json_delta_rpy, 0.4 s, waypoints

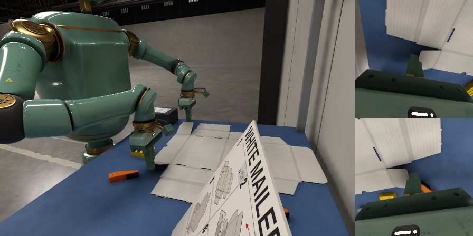R 389 -200 41, 1 1 -100, -1 -100 -1, 0. L 388 198 41, 0 -1 -100, 0 -100 1, 0. Base. Camera 677 -672 377, -35 88 -33, 93 35 -6

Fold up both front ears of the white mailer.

{"right": {"position": {"x": 1.3, "y": 53.8, "z": 30.0}, "rotation": {"roll": 9.1, "pitch": 0.4, "yaw": 0.1}}, "left": {"position": {"x": -1.3, "y": -53.8, "z": 30.0}, "rotation": {"roll": -9.0, "pitch": 0.3, "yaw": -0.1}}, "base": {"forward": 0.3, "left": 0.1, "turn_left": 0.0}}
